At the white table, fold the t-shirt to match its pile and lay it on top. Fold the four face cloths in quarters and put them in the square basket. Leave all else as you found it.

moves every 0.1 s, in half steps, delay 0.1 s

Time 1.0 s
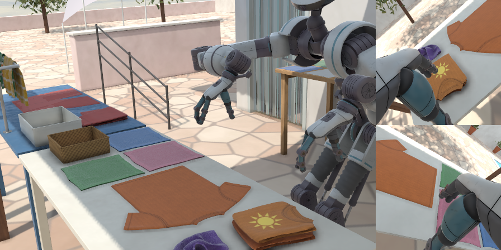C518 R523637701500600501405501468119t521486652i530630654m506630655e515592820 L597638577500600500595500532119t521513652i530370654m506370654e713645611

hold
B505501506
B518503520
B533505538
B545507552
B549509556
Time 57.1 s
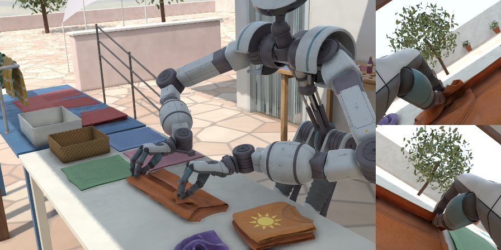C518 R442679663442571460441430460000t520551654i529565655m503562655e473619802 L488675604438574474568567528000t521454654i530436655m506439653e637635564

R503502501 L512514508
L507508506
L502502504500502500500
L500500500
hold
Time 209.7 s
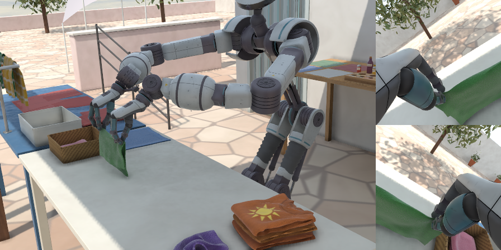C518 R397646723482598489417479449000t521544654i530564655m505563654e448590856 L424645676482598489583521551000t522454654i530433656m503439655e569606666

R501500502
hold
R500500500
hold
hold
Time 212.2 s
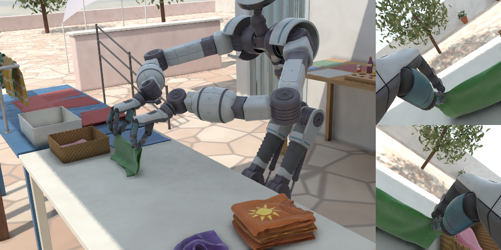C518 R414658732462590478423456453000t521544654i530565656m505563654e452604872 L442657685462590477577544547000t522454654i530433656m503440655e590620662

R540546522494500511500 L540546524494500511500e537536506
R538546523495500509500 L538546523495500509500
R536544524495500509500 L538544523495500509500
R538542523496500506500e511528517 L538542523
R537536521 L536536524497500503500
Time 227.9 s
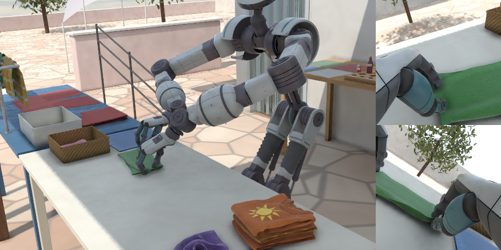C518 R438679747453584472429445456000t521545654i530565656m505563654e459619884 L450680686478594527585505552026t522465653i530419655m506418654e586585655

L503504501i500505500m500504500
L503504501t500496500i500505500m500505500
L503506501t500495500i500506500m500505500
L503506501t500494500i500506500m499505500
Lt499495500i500506500m499505500
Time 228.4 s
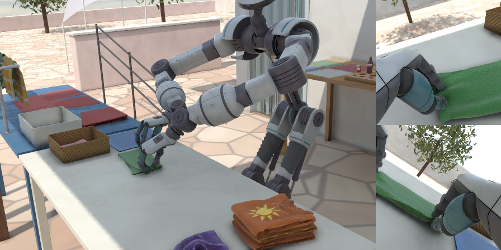C518 R438679747453584472429445456000t521545654i530565656m505563654e459619884 L451680687478594527585505552012t522459654i530428655m506425654e586585654

Lt499494499i500506499m500505500
Lt499494499i500506499m500505500
L502506499t500494499i500506499m500505500
Lt499499499i500505500m500505500
Li500501499m500505500
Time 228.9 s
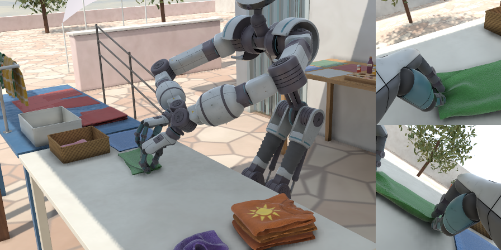C518 R438679747453584472429445456000t521545654i530565656m505563654e459619884 L451680687478594527585505552004t522456654i530433655m506431654e586585654

Li500501499m500505500
Lm500502500
Lt501485496i499511497m500503498
Lt502472490i499520493m501507496
Lt504463484i499526488m501511494
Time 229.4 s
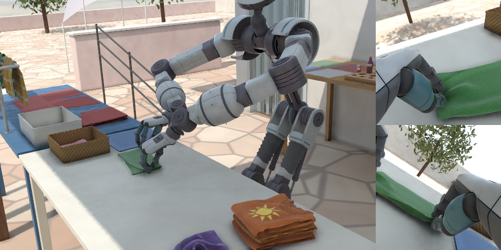C518 R438679747453584472429445456000t521545654i530565656m505563654e459619884 L451680687478594527585505552001t522457653i530435655m506435654e586585654

Lt504463484i498525488
Li498525488
Lt504463484i499526488
L502496499501500497500
L503484501498500494500t504463483m501509495
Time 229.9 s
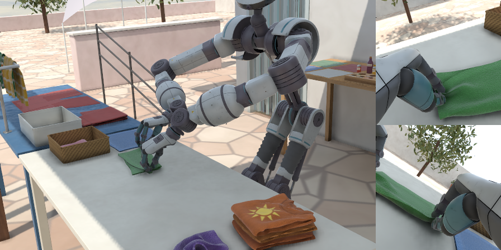C518 R438679747453584472429445456000t521545654i530565656m505563654e459619884 L451679687479594527585504552000t522456653i529435655m506437653e586585654

L499472503496500491500t504462483e486462502
L496462506495500489500i499527487e480452504
L495456509495500487500e474448506
L496456510496500484500
L498460510496500484500
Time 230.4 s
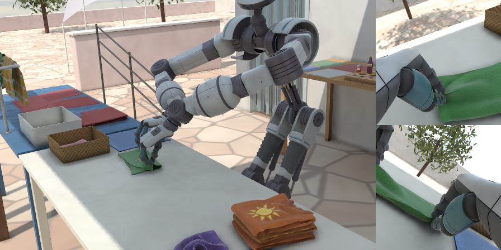C518 R438679747453584472429445456000t521545654i530565656m505563654e459620884 L451671688487596524585498552000t522456653i530435655m507438653e581573656

L495464509496502486500
L496480506498502490500
L499492503500500494500
hold
L500498500
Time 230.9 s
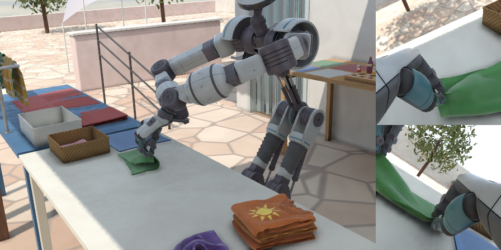C518 R438679747453584472429445456000t521545654i530565656m505563654e459620884 L451665690496597522585491552000t522456653i530435655m507438653e578568657

hold
hold
L497500499
L490502496497504499500
L480504493495508498500
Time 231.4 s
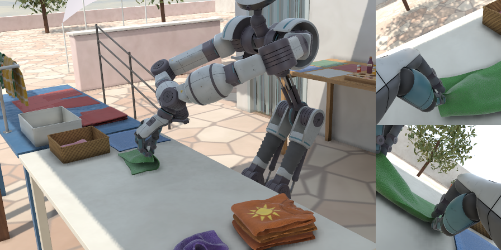C518 R438679747453584472429445456000t521545654i530565656m505563654e459619884 L450665690497598522585491552000t522456653i530435655m507438653e577568657

L475508491492510497500
L476512490491510495500e468492516
L479518491490508496500
L481522491488508498500
L486532493489506500500
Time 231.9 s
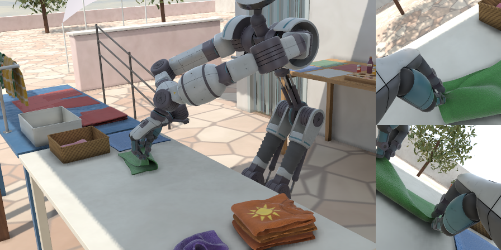C518 R438679747453584472428445456000t521545654i530565656m505563654e459619884 L444669687502599513589492544000t522456654i530435655m507438653e569568661

L489532494488504503500
L498534501490504502500
L503530503491504504500
L508526503493502505500e502510499
L510522504495502504500
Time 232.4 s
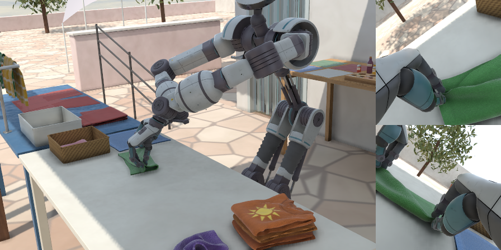C518 R438679747453584472429445456000t521545654i530565656m505563654e459619884 L443677686500600505591498542000t522456654i530435655m507438653e567573662

L507512501
L502506499498500501500
hold
hold
hold
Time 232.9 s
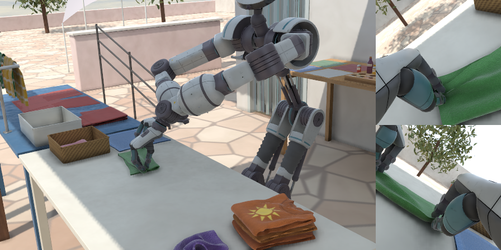C518 R438679747453584472429445456000t521545654i530565656m505563654e459619884 L444679686498600503591500541000t522456654i530435655m507438653e567573662

L502502499508502503500
L503506497514506507500
L502510495516508508500m500509496
L502510495516506508500
hold
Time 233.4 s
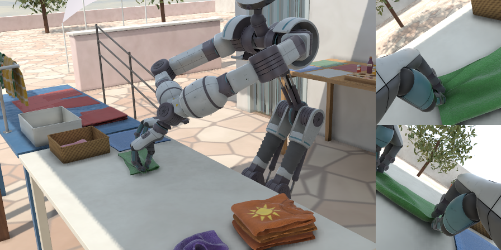C518 R439679747453584472429445456000t521545654i530565656m505563654e459619884 L444680686494599513593501538000t522456654i530435655m506439652e572576660

L502506499503502503500
hold
hold
L497506499m501507496
L493506499t502475490i499515493m501498499
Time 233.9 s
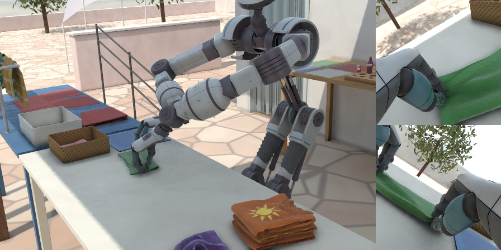C518 R439679747453584472429445456000t521545654i530565656m505563654e459619884 L444680686492598516593502536000t522456654i530435655m506440652e573577659

L492506497t500499498i500493499m500485501
L492504497t499517500i500479500m500479501
L491504495t499521500i501476499m500475501
L490502498t499522500i501477499m500478501
L491504499t499516500i500484499m500484501
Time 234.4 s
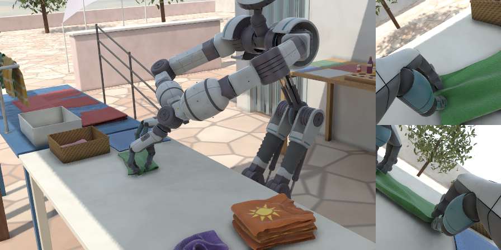C518 R438679747453584472429445456000t521545654i530565656m505563654e459619884 L442680685492598516593502537039t521471652i530411654m506411653e571577660

L493504499t500512500i500490499m500490501
L492502497i500495500m500495501
L492502497t500493500i500501500m500499500
Lt501478498i500512500m500506499
Lt502465493i499520498m500511498
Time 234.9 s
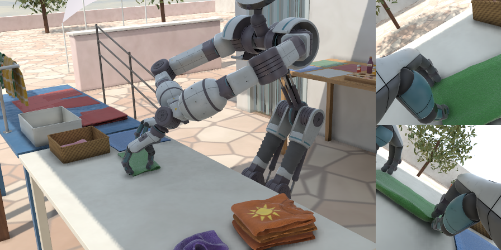C518 R438679747453584472429445456000t521545654i530565656m505563654e459619884 L440680684492598516593502536052t522476652i530403653m506404654e570577661

Lt503466490i499522496m500512498
Lt502480494i500514497m500509499
Lt500496500i500505500
Lt499504503i500501501m500501501
Lt498507504i500500501
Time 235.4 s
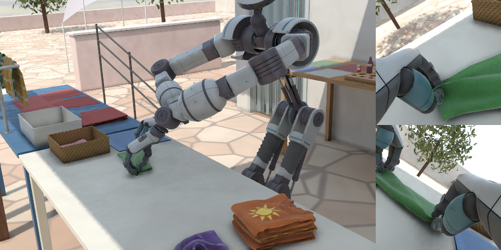C518 R438679747453584472429445456000t521545654i530565656m505563654e459619884 L440680684492598516593502536008t524447648i529421653m506417652e570577661

Lt498507503i500499500m500500501
L500502500t499506502i500498501m500500501
Lt499505502
Li500498501
Lt499503501m500500501
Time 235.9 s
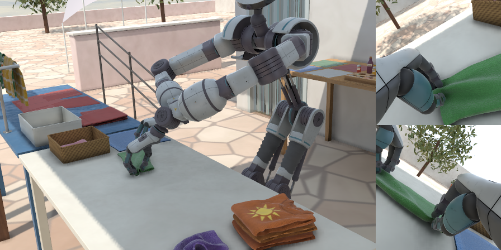C518 R438679747453584472429445456000t521545654i530565656m505563654e459619884 L440680684492598516593502536017t522455652i529419654m506417653e570577661

hold
Lt500503501
L500502500499500498500i500498500
L500500500e493490503
L498500501497500497500t499502500
L498498501495500498500
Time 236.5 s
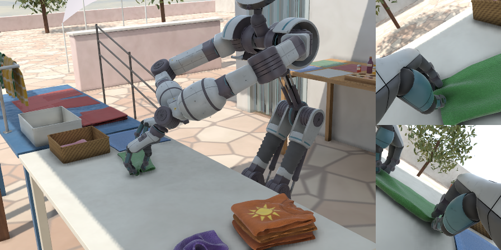C518 R438679747453584472429445456000t521545654i530565656m505563654e459619884 L440680684493599514593501536021t522458653i529417654m506417654e569576661

L501498502495500498500
L501498502495500498500
L500498500
hold
hold
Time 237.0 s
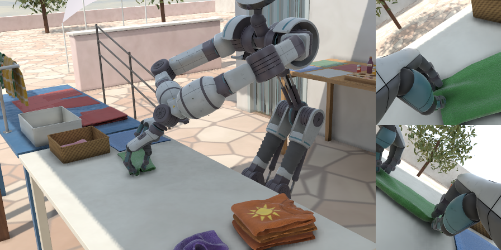C518 R438679747453584472429445456000t521545654i530565656m505563654e459619884 L440679685495599511593501536022t521459653i529417654m506417654e568575662

hold
L500492500497500499500
L502474499493500499500
L508462499491500499500
L516460496489500500500t500509500m500498500e517468493
L526464489489498500500t500512500i500496500m500495500
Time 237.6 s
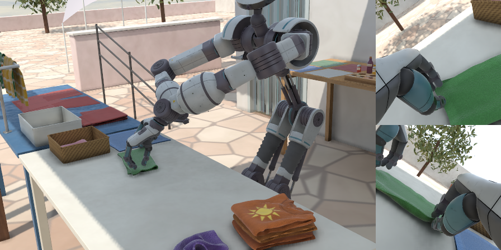C518 R438679747453584472429445456000t521545654i530565656m505563654e459619884 L442673684495600505593503536024t521461653i529417654m506417654e570570661

L535466485490498502500t500513500i500493500m500493500
L545472483492498506500
L554478478492498508500
L555486477494496507500e562498476
L552492478494496507500i500500501e559500480
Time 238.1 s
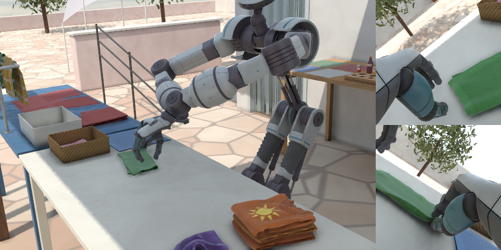C518 R439679747453584472429445456000t521545654i530565656m505563654e459619884 L455665677489599496591512539044t521474653i529410654m506410654e584568655

L537496485496498506500e546504485
L517498493
hold
hold
hold
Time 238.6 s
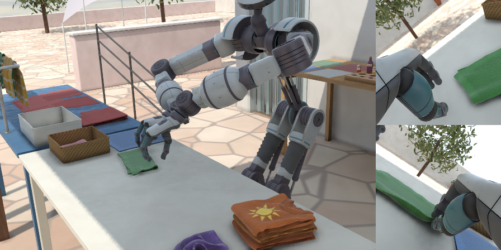C518 R438679747453584472429445456000t521545654i530565656m505563654e459619884 L459665676487599494591515539044t521474653i529410655m506410654e590569653

hold
Rt504530487i499481491m501495496
Rt502509495i500499497m501507499
Rt501493499i500514499m501515500
Rt500489500i499519501m500516501
Rt500486501i499516500m500512501
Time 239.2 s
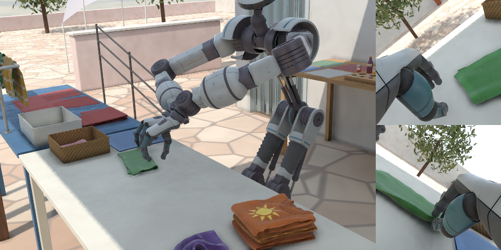C518 R438679747453584472429445456010t522543652i530573654m506574654e459619884 L459665676487599494591514539044t521474653i529410655m506410654e590568653

Rt500494501i500505500m500505501
Ri500499499m500501500
Ri500498500m500499500
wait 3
L502500499
R506490504501500497500 L514492498500502500500
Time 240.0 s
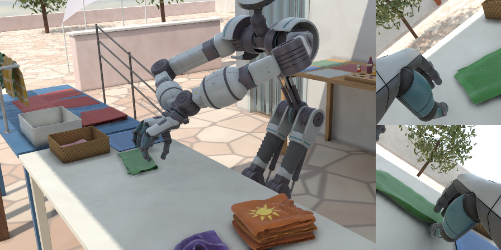C518 R438679747453584472429445456027t521534653i530581655m506581654e459619884 L459665676487599494591514539044t521474653i529410655m506410654e590568653

R513478510 L527484497
R512480508 L523486499500502500500
L512496502
hold
R497502499
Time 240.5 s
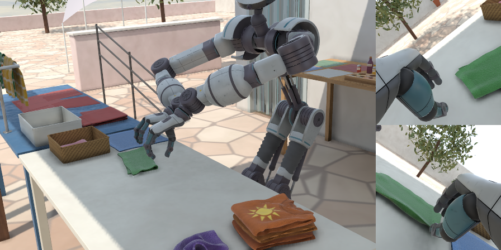C518 R441676748454584472428446456027t521534653i530581655m506581654e459618885 L463662676486599494591515538044t521474653i529410655m506410654e595567652

hold
hold
hold
R500498500 L502498499
R500498500
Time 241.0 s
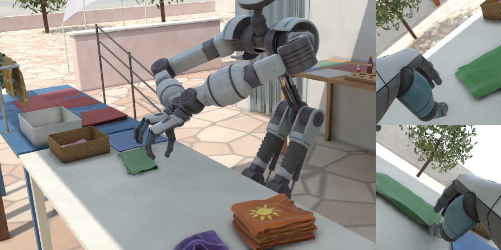C518 R441676748454584472428446456027t521534653i530581655m506581654e459618885 L463662676487599494591514538044t521474653i529410655m506410654e595567652

hold
hold
R499488498503498497500t500499500i500501500m500501500 L511494500500502500500
R498474496506494493500t500495500i500505500m500505500 L520486500
R496464491507486491500t500492500i500508500m500508500e485456511 L524482501501502502500
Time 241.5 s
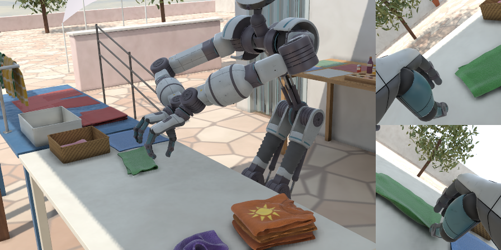C518 R440673748457586473428449454030t521533653i530583655m506583654e458616886 L465661676487599494592514537044t521474653i529410655m506410654e597567651

R495464487510478487500t500490500i500510500m500510500 L522484502501504502500
R491468484511474485500t500489500i500511500m500511500 L522486500
R490472480511470485500t500490500i500510500m500510500 L517486499498502501500e523488497
R491484478510468487500 L520490500498502501500e523488497
R492492480509470490500 L519488499501504502500
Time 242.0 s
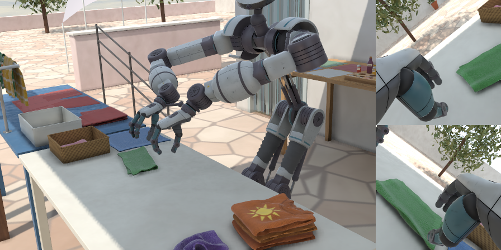C518 R439665743474593473437462432060t521518653i530599655m506599655e455601888 L471656676485599494592516534044t521474653i529410655m506410654e604564650

R494502481510470492500 L522490500
R492496475508468492500 L519482499500502500500
R494500474510466494500 L519484499498504501500
R494500474510464494500 L519486499
R495500472508464494500e481428460 L521488498500502500500
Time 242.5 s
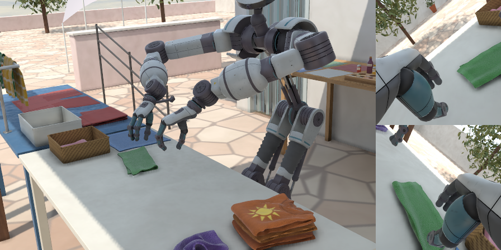C518 R438666736488596477459473413062t521517653i530599655m506599655e451589883 L476653676484599494593517532044t521474653i529410655m506410654e611563649

R494500470508464494500 L520488496500502500500
R495502472509466496500 L518488497500504500500
R496498474507468497500 L514488498
R500504478507472497500e497400419 L513494499
R495500483506480500500 L510494498e511492500
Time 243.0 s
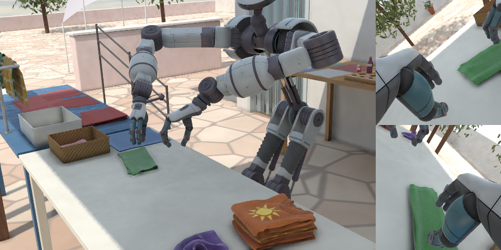C518 R438667729497598481487481403062t521517653i530599655m506599655e448564865 L481650675484598494594517530044t521474653i529410655m506410654e617563649

R492500486507484501500 L508494499500502500500e509490501
R494500485504484500500e500496474 L509492501
R498504479506478500500e495554498 L511492500
R500508478508474499500e493584499 L513494501
R498502475508472499500e496574486 L511490500501502502500
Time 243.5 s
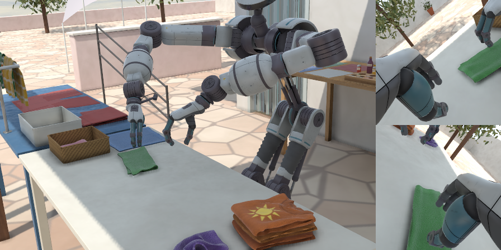C518 R437667725500599487506487401062t521517653i530599655m506599655e447568858 L484648675483598494594517529044t521474653i529410655m506410654e621561649

R499506477509472501500 L513492499
R501504476507476501500 L514494498
R500506480507478501500 L513496501
R499510483508480503500 L512494502
R498518486508484503500 L509496501
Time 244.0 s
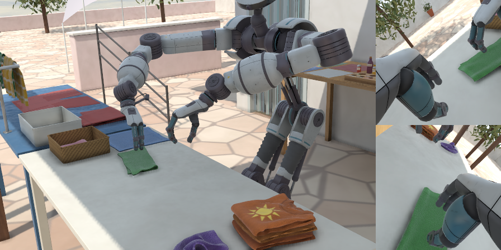C518 R436669719502600494529494404062t521517653i530599655m506599655e448579850 L487646675483598495594518528044t521474653i529410655m506410654e625561649

R498532486505488502500 L509498501
R499542487505490502500e505524465 L509498501
R501534493505492502500e504514472
hold
hold
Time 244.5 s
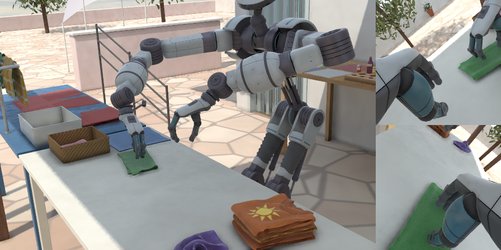C518 R436676717500600499537499407062t521517653i530599655m506599655e449584843 L489646675483598495594518528044t521474653i529410655m506410654e627561649

hold
hold
hold
R499502498
L499502498
hold
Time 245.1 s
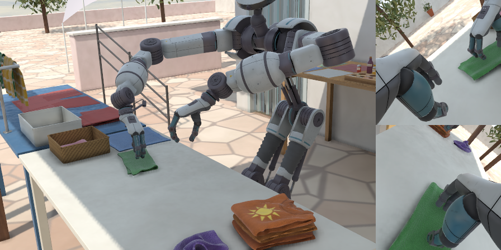C518 R436676717500600499537499407062t521517653i530599655m506599655e449584843 L489646675483598495594518528044t521474653i529410655m506410654e627561649

hold
R499508498
R499514498500496500500
R499520498500494500500
R498520496500496500500
